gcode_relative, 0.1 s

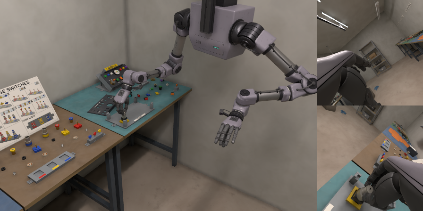R 423 -324 81, 0 0 -100, 95 31 0, 11, tips 15 32 124, 21 59 126, 5 57 125, -12 43 56, -28 40 50. L 379 374 228, 60 22 -77, -72 -26 -64, 96, tips 15 12 123, 26 -105 124, 5 -106 125, -16 -106 122, -40 -102 103. Base. Camera 1241 960 981, -57 -66 -49, -76 65 1

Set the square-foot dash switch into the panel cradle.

T1 G91 G1 X-0.3 Y0.2 Z-1.2 A0.4 B-0.4 C0.5 S0.0
